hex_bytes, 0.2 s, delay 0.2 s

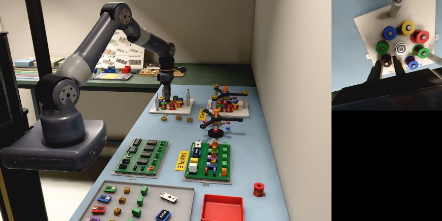R -5 499 1459, 0 100 -1, -18 0 -98, 35. Base. Camera 540, -1 37 93, 100 3 0

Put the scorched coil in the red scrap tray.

7FC80180280C800800AF1800800800
